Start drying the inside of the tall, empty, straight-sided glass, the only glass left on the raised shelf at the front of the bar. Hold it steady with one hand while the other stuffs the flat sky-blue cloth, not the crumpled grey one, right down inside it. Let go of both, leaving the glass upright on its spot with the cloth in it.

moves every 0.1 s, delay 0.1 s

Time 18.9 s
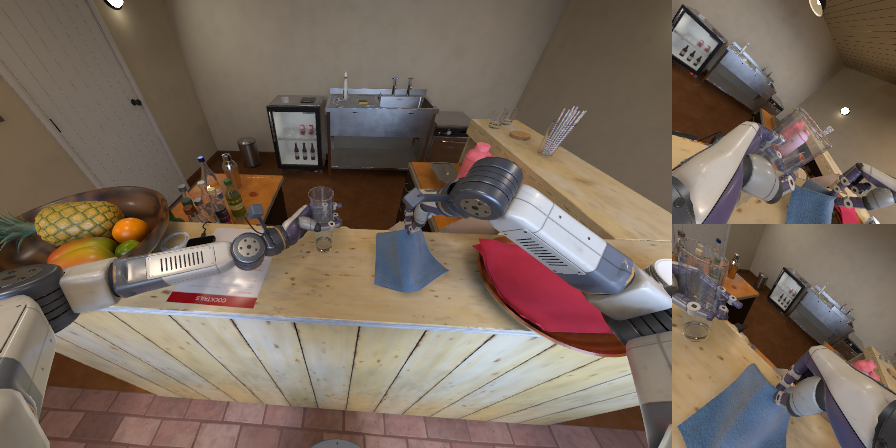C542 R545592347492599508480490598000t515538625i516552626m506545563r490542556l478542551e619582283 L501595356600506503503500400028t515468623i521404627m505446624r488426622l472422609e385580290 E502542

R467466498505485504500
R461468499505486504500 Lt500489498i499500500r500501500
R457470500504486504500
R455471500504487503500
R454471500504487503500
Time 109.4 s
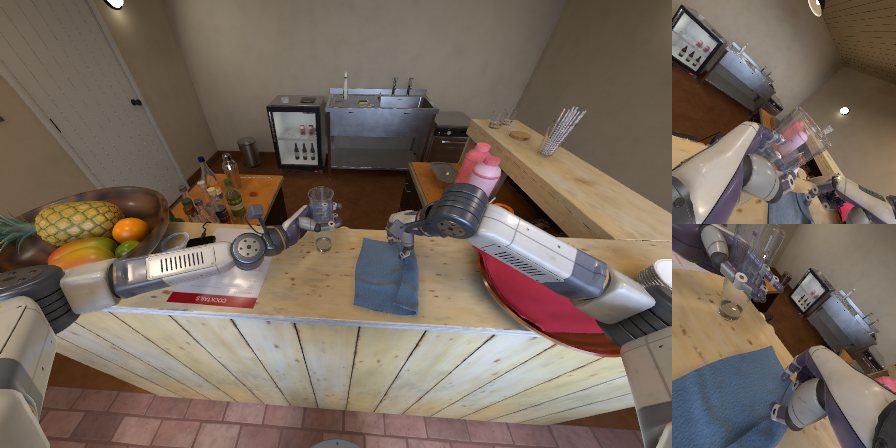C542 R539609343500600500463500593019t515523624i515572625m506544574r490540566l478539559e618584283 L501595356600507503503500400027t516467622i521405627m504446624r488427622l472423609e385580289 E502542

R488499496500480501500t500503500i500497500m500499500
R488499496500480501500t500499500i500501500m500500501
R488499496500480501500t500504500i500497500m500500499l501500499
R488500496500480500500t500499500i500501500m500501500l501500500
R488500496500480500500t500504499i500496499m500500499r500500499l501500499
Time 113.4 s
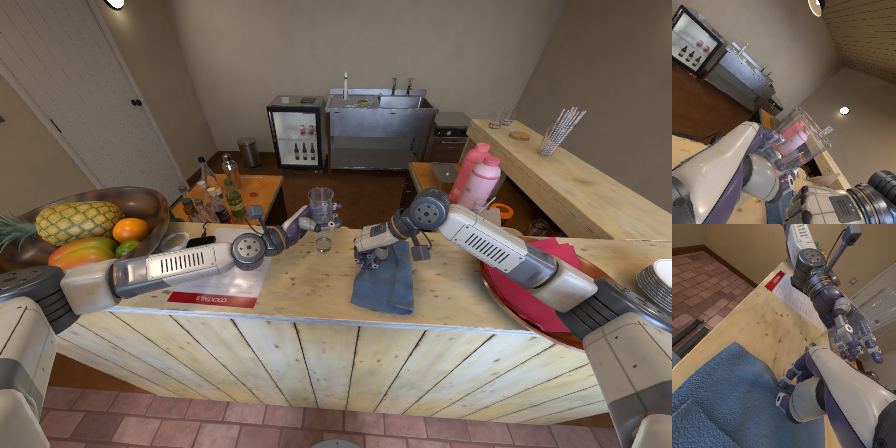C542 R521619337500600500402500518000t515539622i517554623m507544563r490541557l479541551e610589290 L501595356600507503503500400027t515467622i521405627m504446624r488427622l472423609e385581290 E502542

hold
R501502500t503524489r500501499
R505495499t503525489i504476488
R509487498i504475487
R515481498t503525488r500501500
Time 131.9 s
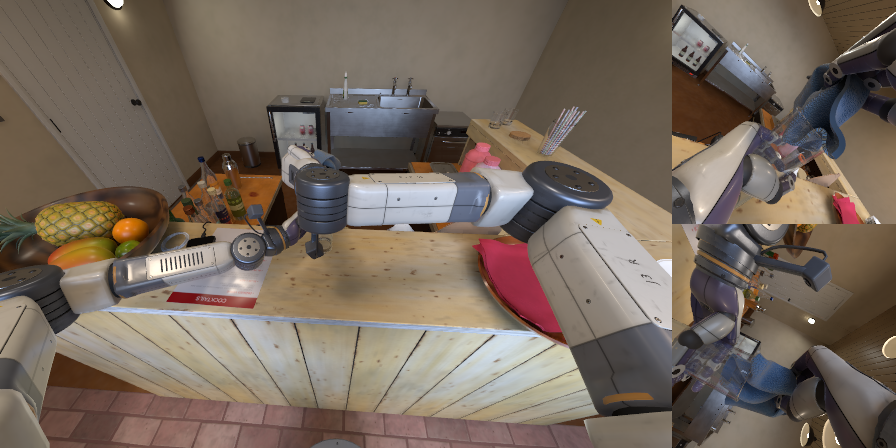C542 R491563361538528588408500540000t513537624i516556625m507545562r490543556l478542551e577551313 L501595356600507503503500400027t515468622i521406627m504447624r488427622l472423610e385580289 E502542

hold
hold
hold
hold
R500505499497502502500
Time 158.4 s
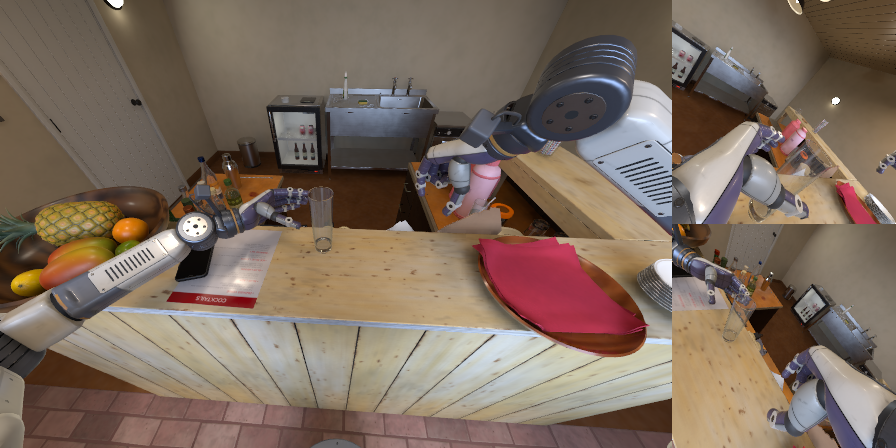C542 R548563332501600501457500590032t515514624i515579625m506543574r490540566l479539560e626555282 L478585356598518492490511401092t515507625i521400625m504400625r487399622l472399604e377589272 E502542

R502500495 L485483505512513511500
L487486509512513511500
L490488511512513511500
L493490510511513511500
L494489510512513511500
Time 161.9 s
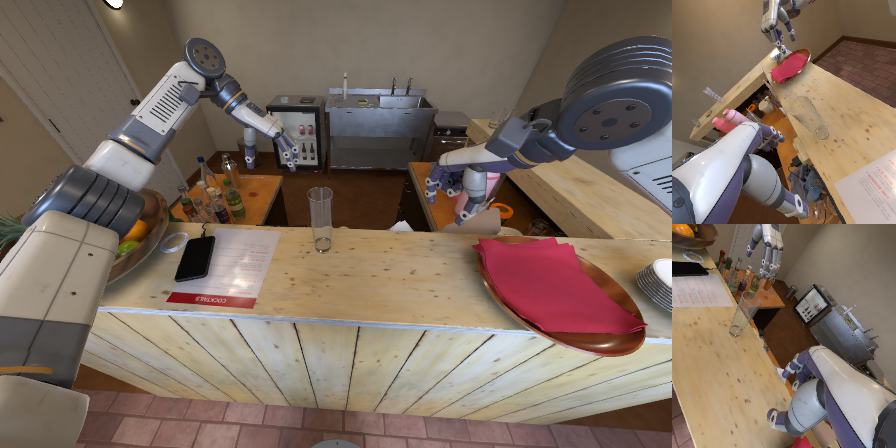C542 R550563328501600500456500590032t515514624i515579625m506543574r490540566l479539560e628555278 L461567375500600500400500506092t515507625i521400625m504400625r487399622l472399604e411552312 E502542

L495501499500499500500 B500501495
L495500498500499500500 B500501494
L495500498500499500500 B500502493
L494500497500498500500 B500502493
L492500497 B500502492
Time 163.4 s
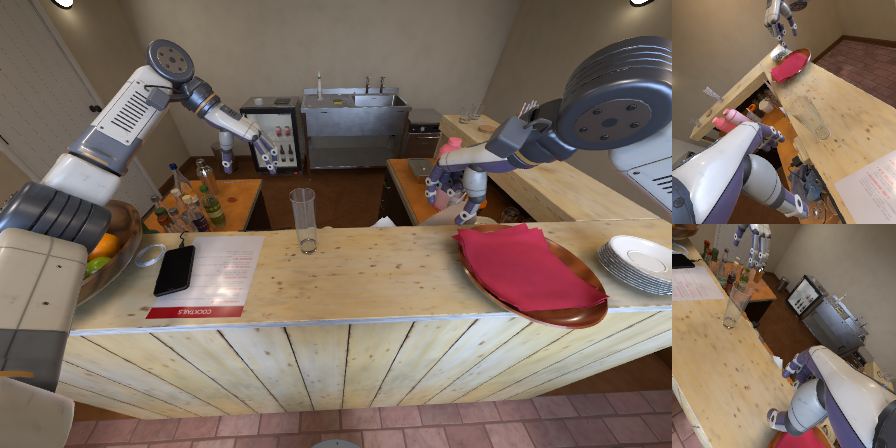C542 R550563328501600500456500590032t515514624i515579625m506543574r490540566l479539560e628555278 L449567371500600500400500496092t515507625i521400625m504400625r487399622l472399604e400556306 E502542

L486499493500496500500 B499505483
L485500493500496500500 B499505483
L484500492500496500500e486501490 B500505482
L484500493500496500500e486499490 B500505481
L484501493499496500500e485499488 B499505481
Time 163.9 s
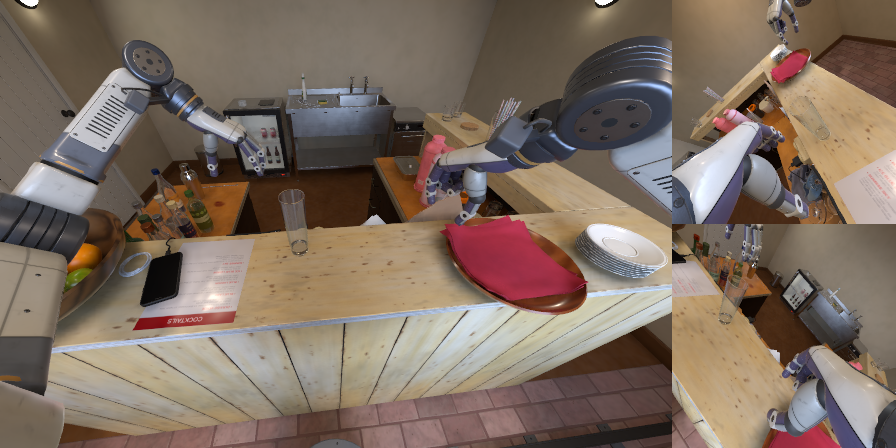C542 R550563328501600500456500590032t515514624i515579625m506543574r490540566l479539560e628555279 L441567368500600501401500490092t515507625i521400625m504400625r487399622l472399604e393557302 E502542

L484500492500496500500e486500488 B499505480
L483499490500496500500 B499505479
L483499490500495500500 B499506479
L482500490500495500500 B499506479
L482501491500495500500 B498506478
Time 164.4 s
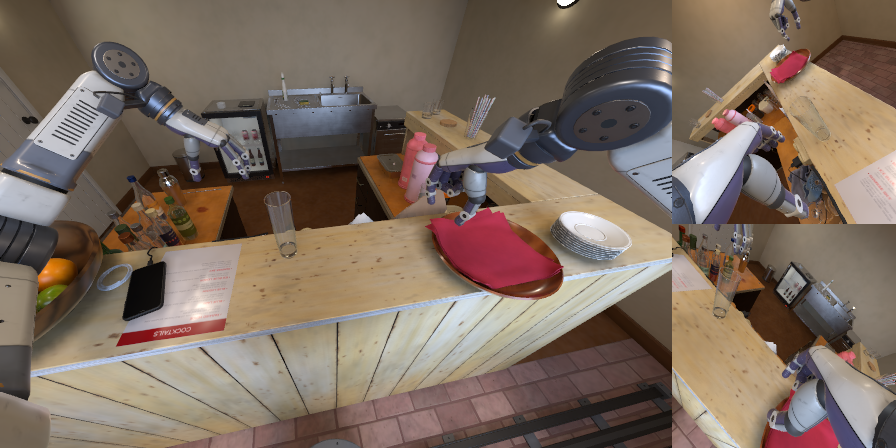C542 R550564328500600500456500590032t515514624i515579625m506543574r490540566l479539560e628555278 L433567363500600500402500482092t515507625i521400625m504400625r487399622l472399604e386558296 E502542

L481501490500495500500 B498506478
L483500489500495500500 B499507478
L482499488500495500500 B499507477
L481500489500495499500 B498506476
L481500488500495500500 B497506476
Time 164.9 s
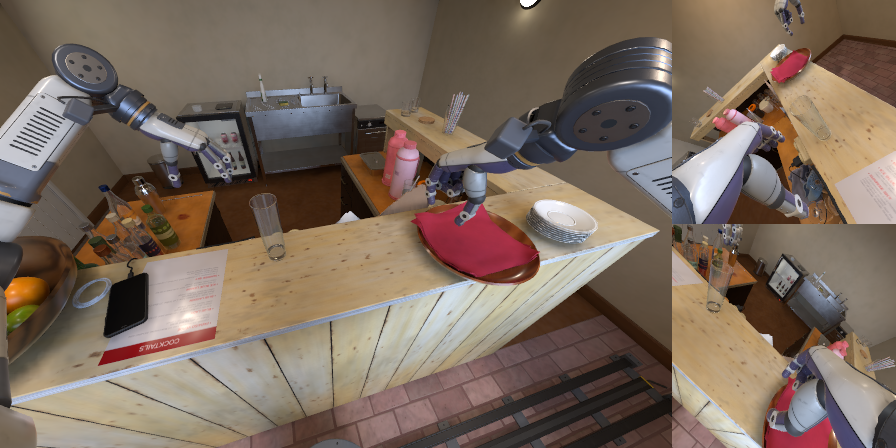C542 R550564328501600500456500590032t515514624i515579625m506543574r490540566l479539560e628555278 L425567358500600500403500474092t515507625i521400625m504400625r487399622l472399604e379559288 E502542

L482500487500495500500 B498507475
L482499486500495500500 B498507475
L481500488499495500500 B497506475
L482501488500495500500 B497507475
L482501487500495500500 B497507475
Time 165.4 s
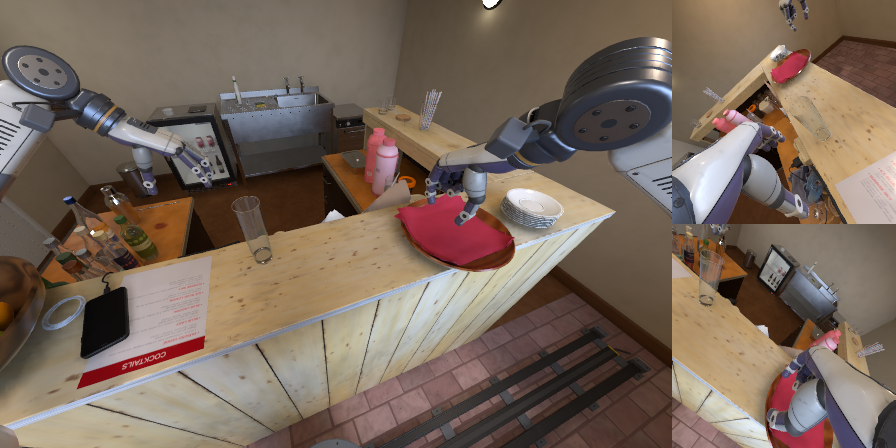C542 R550564328501600500456500590032t515514624i515579625m506543574r490540566l479539560e628555278 L415567352500600500406500466092t515507625i521400625m504400625r487399622l472399604e373559280 E502542

L481500486500494500500 B497507474
L481499485500494500500 B497507474
L482500485500494500500 B497507474
L482501485500495500500 B497507474
L482500485500495500500 B496507474
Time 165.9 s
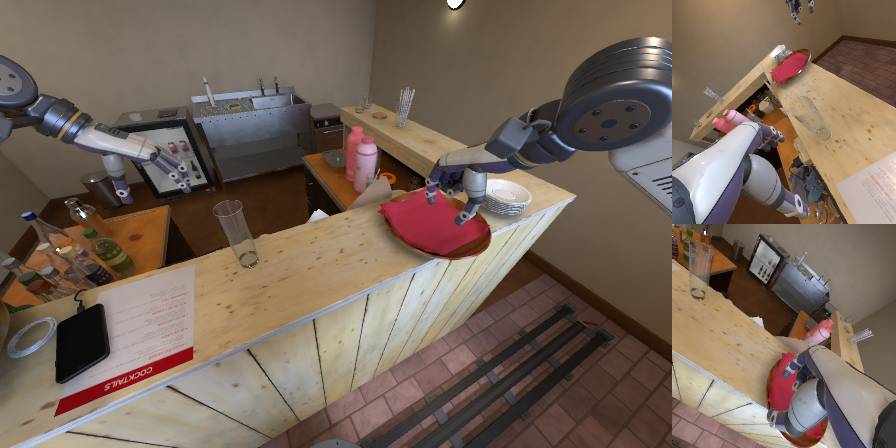C542 R550564328501600500456500590032t515514624i515579625m506543574r490540566l479539560e628555278 L407567345500600500410500457092t515507625i521400625m504400625r487399622l472399604e368559270 E502542

L483500485500494500500 B496506474
L483499484500494500500 B496506474
L484500484500494500500 B496506475
L484500485500495500500 B496507475
L483501485500495500500 B496507474
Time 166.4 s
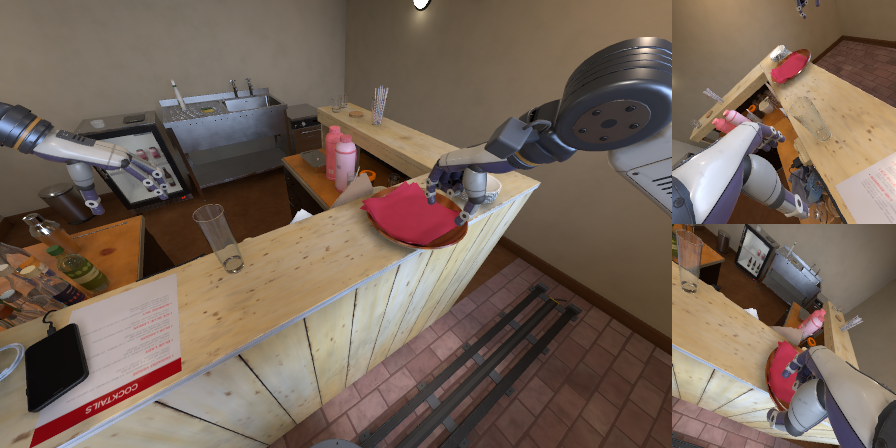C542 R550564328500600500456500590032t515514624i515579625m506543574r490540566l479539560e628555278 L398567338500600500414500448092t515507625i521400625m504400625r487399622l472399604e363558258 E502542

L482500485499495500500 B495506474
L484500484500494500500 B495506474
L486499483500494500500 B496506475
L485500484500495500500 B496506475
L485500484500495500500 B496505475
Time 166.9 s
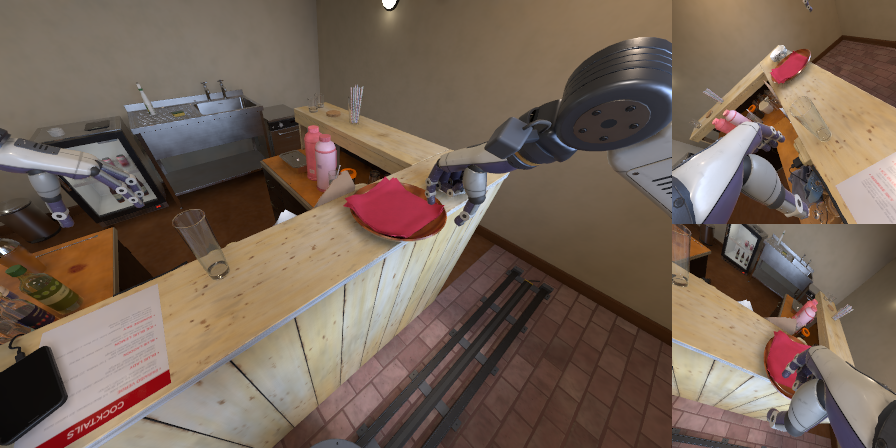C542 R550564328501600500456500590032t515514624i515579625m506543574r490540566l479539560e628555278 L390567330500600500420500441092t515507625i521400625m504400625r487399622l472399604e361555247 E502542

L485501485500495500500 B495505475
L486500484500495500500 B495505476
L486500483500495500500 B496506477
L486500483500495500500 B496505477
L486500485500495499500e500498479 B495504477
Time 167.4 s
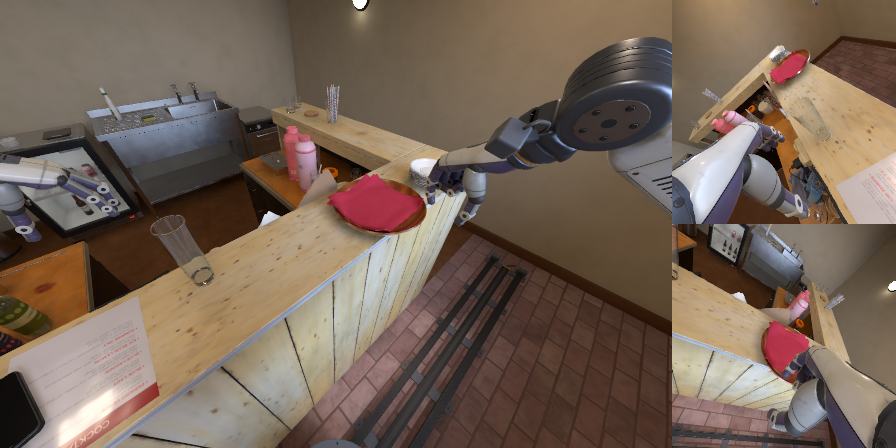C542 R550564328500600500456500590032t515514624i515579625m506543574r490540566l479539560e628555278 L383567322499600500425500434092t515507625i521400625m504400625r487399622l472399604e360552235 E502542

L488500485500495500500e501499482 B495504477
L489499485500495500500e502496480 B495505477
L488500485500495500500e502494481 B496505478
L488500485500495500500e503494479 B496504479
L488500486500496500500 B496503480
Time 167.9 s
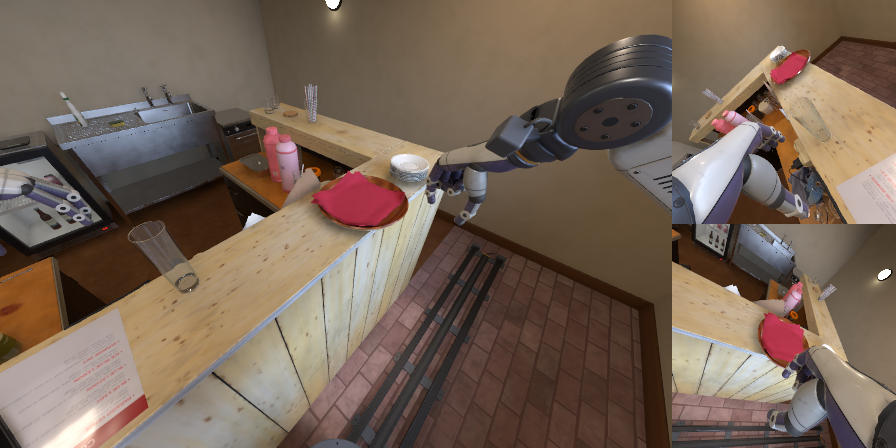C542 R550563328500600500456500590032t515514624i515579625m506543574r490540566l479539560e628555278 L377567315500600500431500428092t515507625i521400625m504400625r487399622l472399604e361549225 E502542

L490500485499496500500 B496503480
L491500486500496500500 B496503480
L491500486500496500500 B496503481
L490500486500496500500 B496503482
L490500487500496500500 B496503482
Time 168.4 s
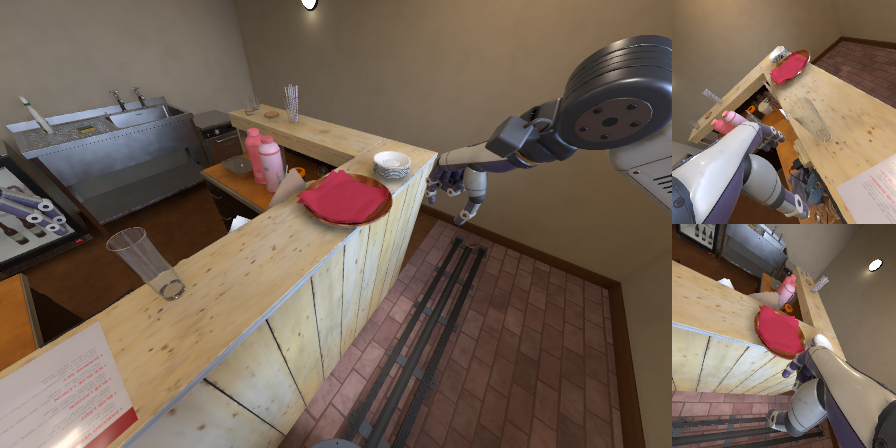C542 R550563328500600500456500590032t515514624i515579625m506543574r490540566l479539560e628555278 L372567307500600500436500423092t515507625i521400625m504400625r487399622l472399604e362547216 E502542

L491500487500496500500 B496503483
L492500488500496500500 B496503484
L493500488500497500500 B496502484
L493500489500497500500 B497502485
L494500489500497500500 B497502486
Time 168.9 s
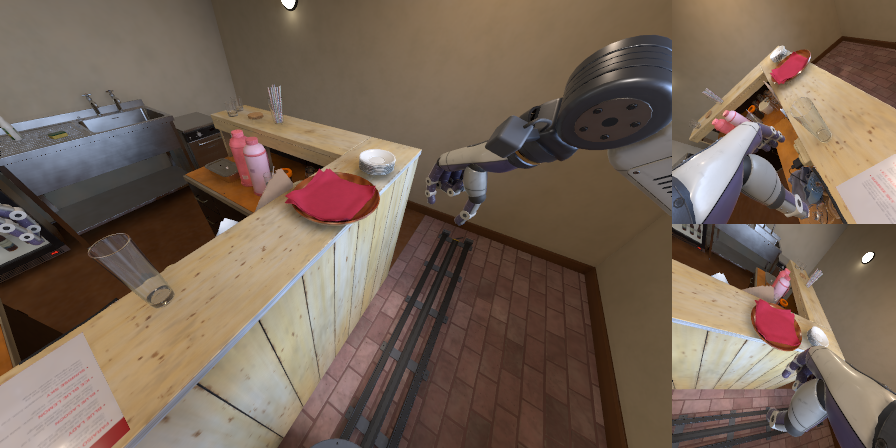C542 R550563328501600500456500590032t515514624i515579625m506543574r490540566l479539560e628555278 L368567301500600500441500419092t515507625i521400625m504400625r487399622l472399604e365546209 E502542

L493500490500497500500 B497502487
L494500490500497500500 B497502487
L494500491 B497502488
L495500491500498500500 B498501489
L495500492500498500500 B498501490
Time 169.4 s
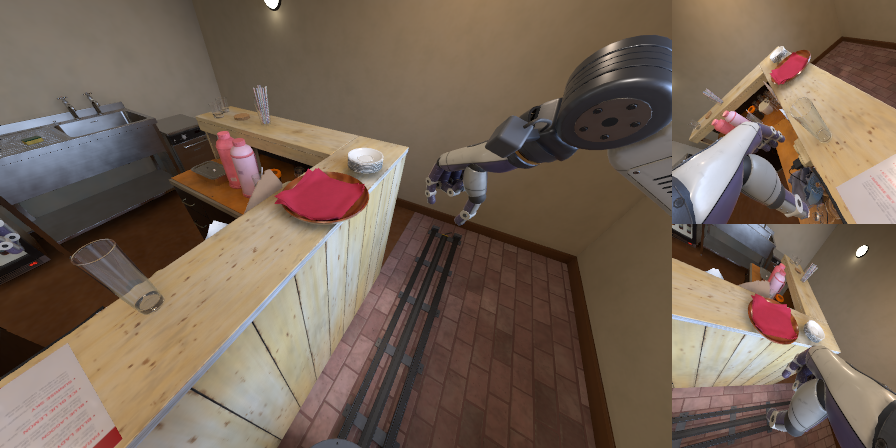C542 R550563328501600500456500590032t515514624i515579625m506543574r490540566l479539560e628555278 L365567296500600500445500416092t515507625i521400625m504400625r487399622l472399604e367545203 E502542

L496500493500497500500 B498501491
L496500494 B498501491
L496500494500498500500 B498501492
L497500494 B498501493
L498500495 B499501494
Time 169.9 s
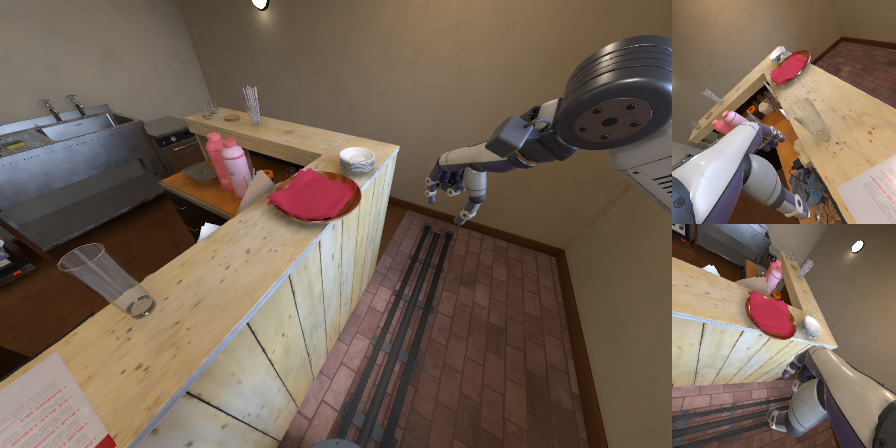C542 R550563328501600500456500590032t515514624i515579625m506543574r490540566l479539560e628555278 L363567293500600500448500415092t515507625i521400625m504400625r487399622l472399604e368545200 E502542

L498500496500499500500 B499501495
L498500498 B499500496
L499500498 B499500497
L499500498 B500501498
L499500498 B500501498
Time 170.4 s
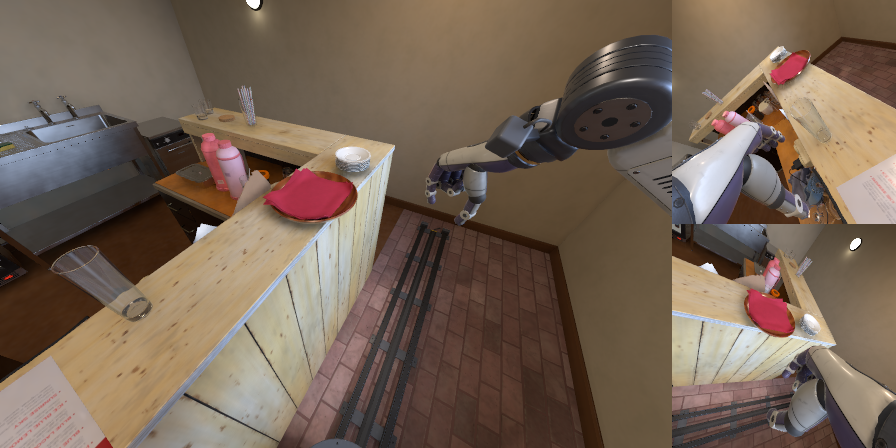C542 R550563328501600500456500590032t515514624i515579625m506543574r490540566l479539560e628555278 L362567291500600500449500414092t515507625i521400625m504400625r487399622l472399604e369545198 E502542

L498501499500499500500
hold
hold
L501499500
hold
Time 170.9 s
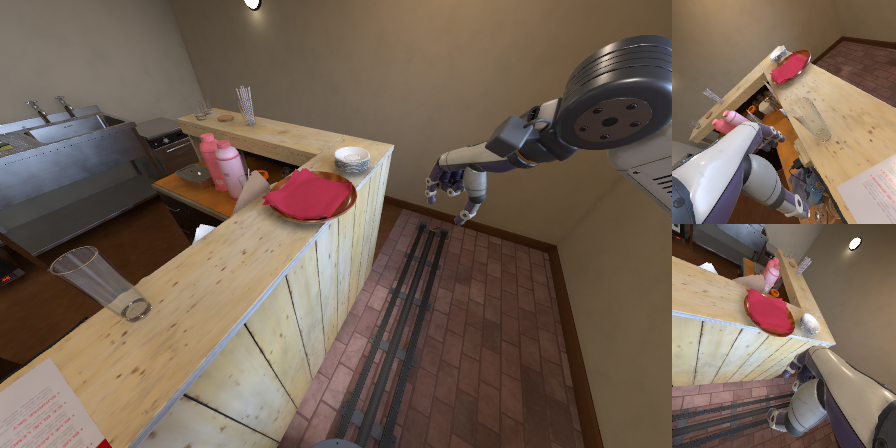C542 R550563328501600500456500590032t515514624i515579625m506543574r490540566l479539560e628555278 L362567290500600500450500413092t515507625i521400625m504400625r487399622l472399604e369545198 E502542

hold
hold
hold
hold
hold
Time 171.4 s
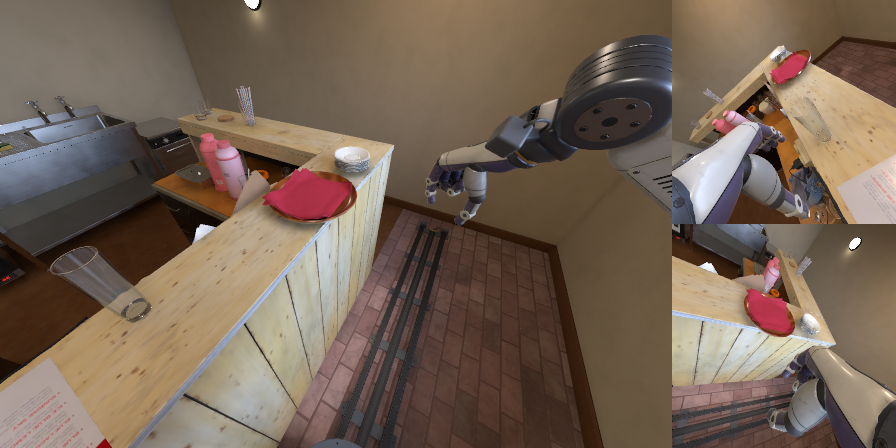C542 R550563328501600500456500590032t515514624i515579625m506543574r490540566l479539560e628555278 L362567290500600500450500413092t515507625i521400625m504400625r487399622l472399604e369545198 E502542

Lt500501500i498499500m500514499r500506500l500501501
Lt500503499i496497499m501536488r500527495l502518505
Lt500505499i495496499m502551465r502556472l505547498
Lt500505499i496496499m502539456r502550453l507559472
Lm502520467r503529452l505541453
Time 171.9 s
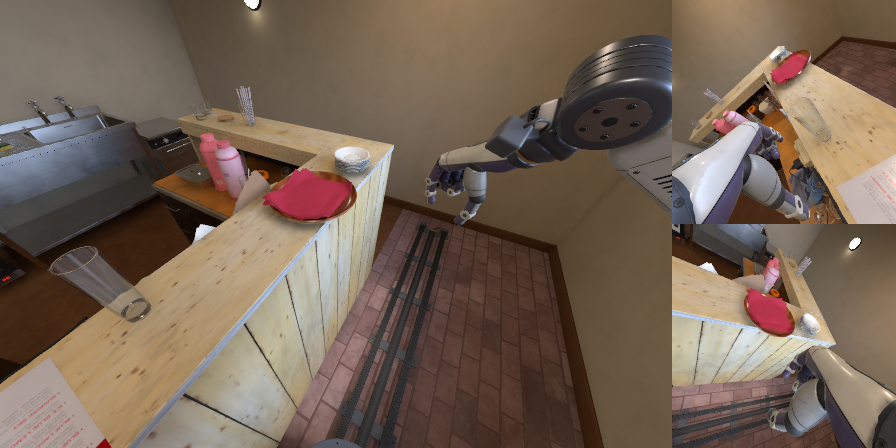C542 R550563328501600500456500590032t515514624i515579625m506543574r490540566l479539560e628555278 L362567290500600500450500413077t515509624i518397625m504437612r487431615l474421609e369545198 E502542

hold
Lm500502493
Lm500500495r500501497l500498495
Lr500500498l500499497
hold
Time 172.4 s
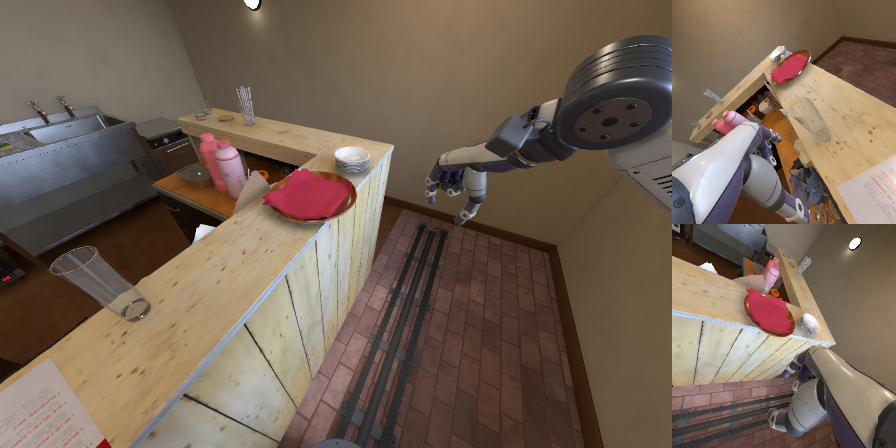C542 R550563328501600500456500590032t515514624i515579625m506543574r490540566l479539560e628555278 L362567290500600500450500413071t515512623i515396624m506457576r490460567l479462562e369545198 E502542

hold
hold
hold
hold
hold
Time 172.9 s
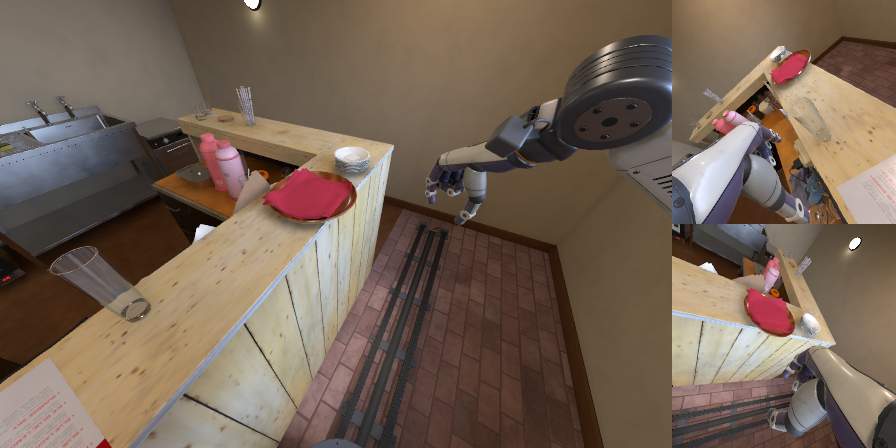C542 R550563328501600500456500590032t515514624i515579625m506543574r490540566l479539560e628555278 L362567290500600500450500413071t515512623i515396624m506456575r490460566l478461560e369545198 E502542

hold
hold
hold
hold
hold
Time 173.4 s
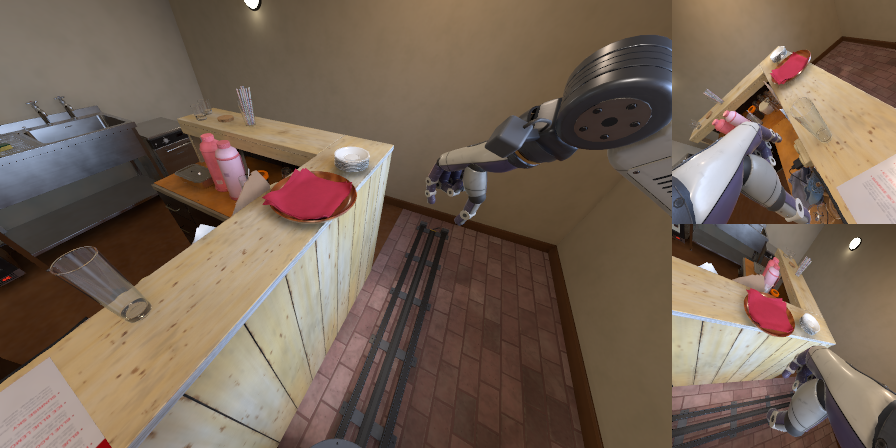C542 R550563328501600500456500590032t515514624i515579625m506543574r490540566l479539560e628555278 L362567290500600500450500413071t515512623i515396624m506456575r490460566l478461560e369545198 E502542

hold
hold
hold
hold
hold
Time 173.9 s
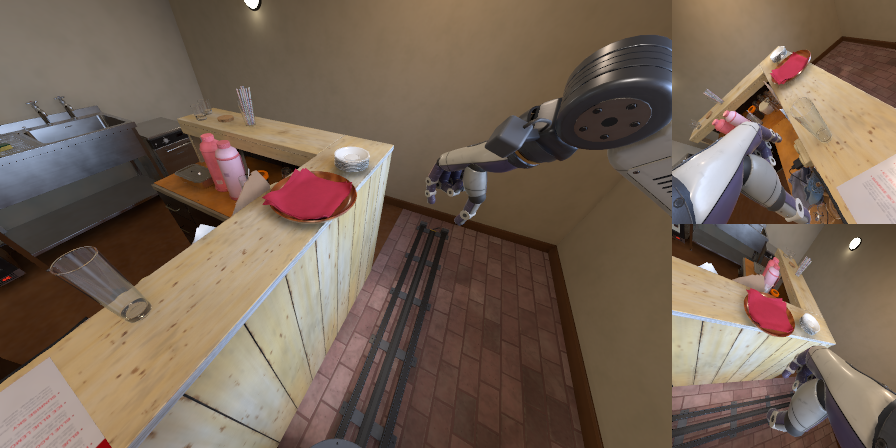C542 R550563328501600500456500590032t515514624i515579625m506543574r490540566l479539560e628555278 L362567290500600500450500413071t515512623i515396624m506456575r490460566l478461560e369545198 E502542

hold
hold
hold
hold
hold
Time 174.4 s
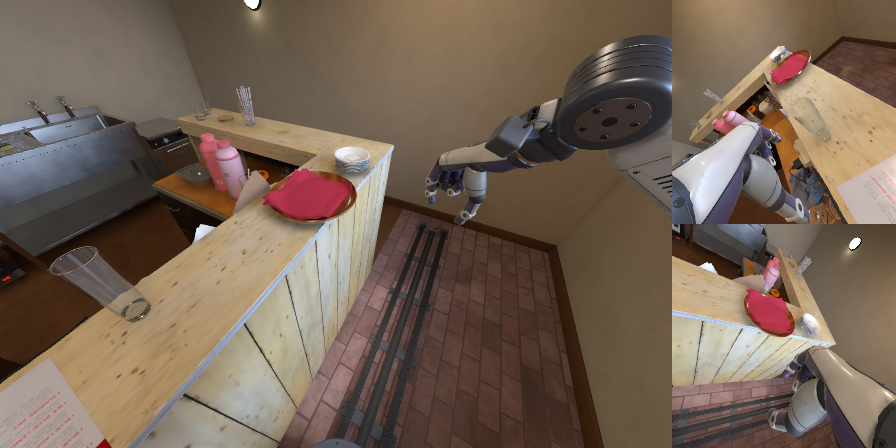C542 R550563328501600500456500590032t515514624i515579625m506543574r490540566l479539560e628555278 L362567290500600500450500413071t515512623i515396624m506456575r490460566l478461560e369545198 E502542

hold
L488504511499500501500t500496501i500502500
L476508521499500502500t500492501i500505501
L468511529498500502500i500505500
L467511530498499502500t500494501i500501500m500500499l500500499
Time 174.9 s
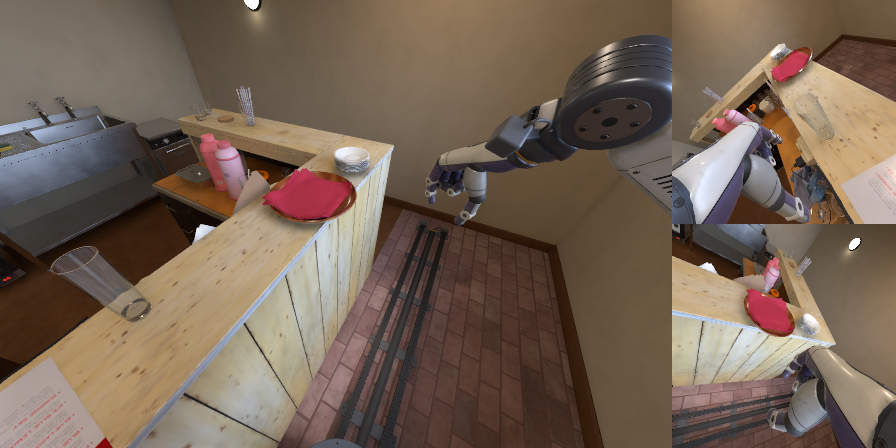C542 R550563328501600500456500590032t515514624i515579625m506543574r490540566l479539560e628555279 L359568293499600500450499413068t515510624i516399625m506456575r490460566l478461560e367545203 E502542

L467511529498499503500t499495501m500500499
L469510527499500503500t500494500i500503498m500501500
L472512525499500503500t500496500i500503498m500500501
L475516523499500503500t500497499
L480522520499499503500t500496500i500501499
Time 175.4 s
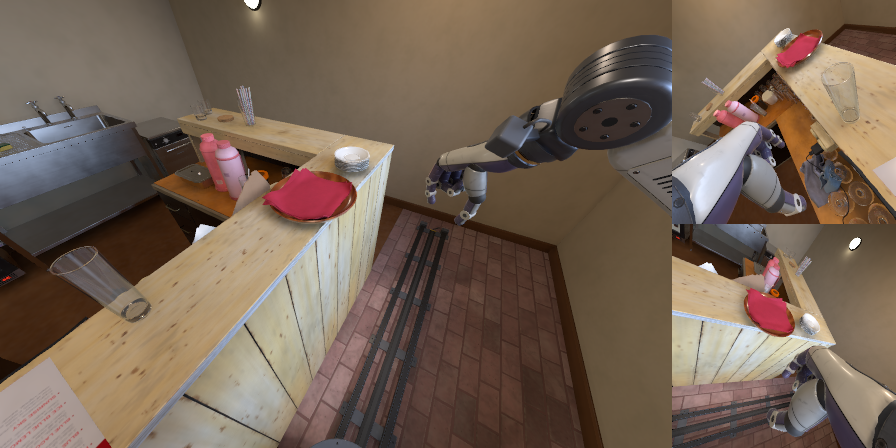C542 R550563328501600500456500590032t515514624i515579625m506543574r490540566l479539560e628555278 L342574307496600497451495413051t515499625i516409626m506457574r490460566l478461560e362547220 E502542

L485526517499499503500t500495500i500505500
L490530513t500494500i499505500
L492532511499500502500i499506500
L494534511499500502500t500496500
L494535511499500502500t500497500i500504500m500500499l501500500
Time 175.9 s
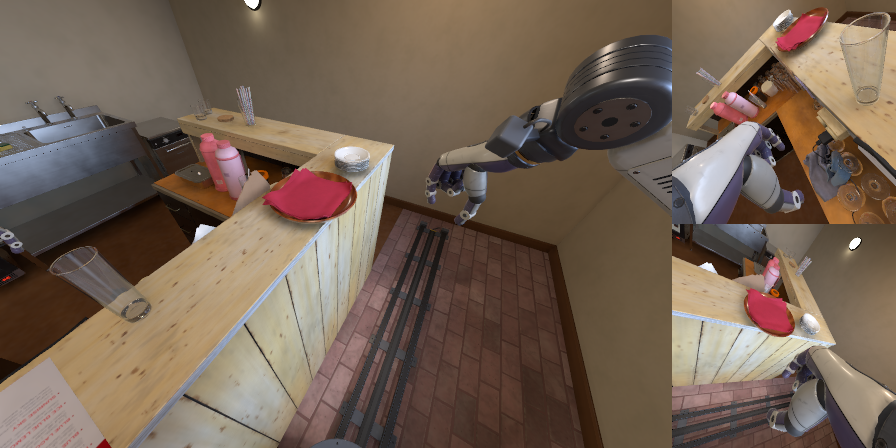C542 R550563328501600500456500590032t515514624i515579625m506543574r490540566l479539560e628555278 L334587315492600495452491413042t515493624i515415625m506456575r490460566l478461560e361550228 E502542

L494535511499500502500t500490500i501510500m500500497r500500498l501500498
L495535511499500502500t500496500i500505500m500500499r500500501l501500500
L495535511499500502500t500497500i500502500m500500501r500500501
L495534510499500502500t500497500i500504500m500500501r500500501
L494534510t500490499i501511499m500500498r500500497l500500498
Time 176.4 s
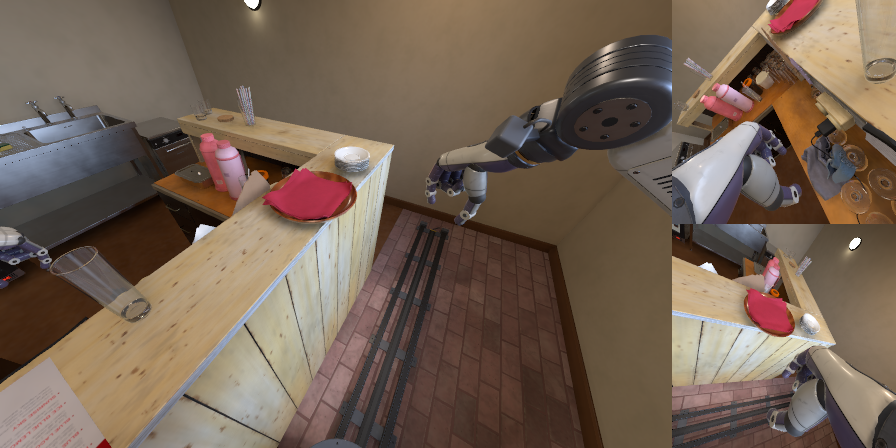C542 R550563328501600500456500590032t515514624i515579625m506543574r490540566l479539560e628555278 L332602320489599493452488413031t515485624i515423625m506456573r490460566l479461559e360552234 E502542

L494532510499499502500t500498500i500503500m500501500r500500499l499500500
L496522507i500497500m500500501r500500501l500500501
L499509503500500501500r500500502
L500501500t500501500
hold
